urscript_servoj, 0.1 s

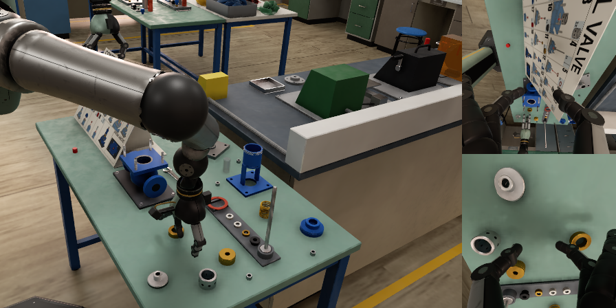R joints 88 62 -124 113 -55 -13 47, 401 -335 50, 0 2 -100, 0 100 2, 55, tips 0 -37 145, 23 103 129, 0 35 146, -23 103 129. L joints 130 64 -129 117 -69 23 -38, 462 300 301, 1 -26 -97, 100 0 0, 47, tips 0 33 145, 23 -103 129, 0 -32 147, -23 -103 129. Torso joints 786. Base. Camera -8 -1040 778, 51 70 -50, 83 -56 7
servoj([1.5349, 1.0819, -2.1663, 1.9679, -0.9667, -0.2343, 0.8116]) # right
rq_move(144) # right
set_thumb([0.000, -0.037, 0.145]) # right
set_index([0.023, 0.103, 0.129]) # right
set_middle([0.000, 0.035, 0.146]) # right
set_ring([-0.023, 0.103, 0.129]) # right
servoj([2.2679, 1.1186, -2.2493, 2.0337, -1.1991, 0.4010, -0.6691]) # left
rq_move(160) # left
set_thumb([0.000, 0.033, 0.145]) # left
set_index([0.023, -0.103, 0.129]) # left
set_middle([0.000, -0.032, 0.147]) # left
set_ring([-0.023, -0.103, 0.129]) # left
set_torso([0.786])
set_base([0.000, 0.000, 0.0000])

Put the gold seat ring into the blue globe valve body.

servoj([1.5162, 0.9883, -2.1285, 1.9660, -0.9952, -0.2307, 0.9184]) # right
rq_move(141) # right
set_thumb([0.000, -0.038, 0.145]) # right
set_middle([0.000, 0.036, 0.146]) # right
servoj([2.2668, 1.1179, -2.2499, 2.0305, -1.1987, 0.4020, -0.6714]) # left
rq_move(158) # left
set_index([0.023, -0.102, 0.129]) # left
set_middle([0.000, -0.032, 0.146]) # left
set_ring([-0.023, -0.102, 0.129]) # left
set_base([0.000, 0.000, 0.0004])
